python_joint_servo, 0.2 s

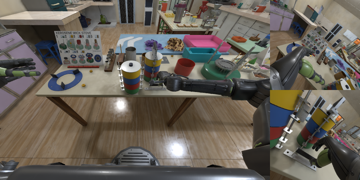R joints 87 46 -106 110 21 -61 91, 570 -166 84, 34 1 -94, 94 1 34, 32, tips 15 23 125, 24 70 126, 6 71 125, -10 40 66, -21 39 60. L joints 1 46 58 139 72 -85 88, 370 379 347, 69 -65 -31, -68 -74 4, 96, tips 15 12 123, 21 -106 124, 4 -106 125, -13 -107 122, -28 -104 102. Torso joints 337. Base. Camera 99 2 542, 65 1 -76, 1 -100 0
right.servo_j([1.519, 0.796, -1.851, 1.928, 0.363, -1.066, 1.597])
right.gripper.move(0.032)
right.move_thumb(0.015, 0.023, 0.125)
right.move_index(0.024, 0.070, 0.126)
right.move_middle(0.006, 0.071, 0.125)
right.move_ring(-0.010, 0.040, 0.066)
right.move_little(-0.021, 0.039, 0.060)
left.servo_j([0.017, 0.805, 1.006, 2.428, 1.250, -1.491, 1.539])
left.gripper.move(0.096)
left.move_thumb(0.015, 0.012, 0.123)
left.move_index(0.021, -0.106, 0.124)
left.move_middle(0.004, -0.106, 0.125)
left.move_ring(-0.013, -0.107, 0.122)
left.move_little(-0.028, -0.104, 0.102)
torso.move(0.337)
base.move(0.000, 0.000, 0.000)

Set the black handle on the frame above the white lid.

right.servo_j([1.481, 0.786, -1.852, 1.906, 0.323, -1.055, 1.615])
right.gripper.move(0.021)
right.move_thumb(0.015, 0.029, 0.125)
right.move_index(0.024, 0.065, 0.126)
right.move_middle(0.006, 0.066, 0.125)
right.move_little(-0.021, 0.040, 0.059)
